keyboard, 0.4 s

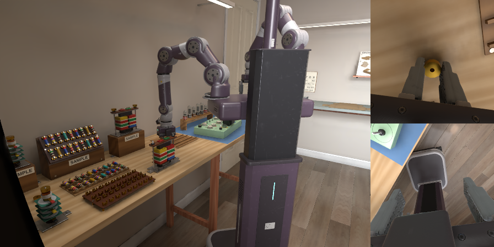R 393 195 1428, 0 100 0, 99 0 15, 94. L -106 466 1231, 0 100 0, 91 0 41, 26. Base. Camera 498, 0 26 97, 100 0 0

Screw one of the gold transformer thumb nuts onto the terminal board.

L> r77 i1 x11
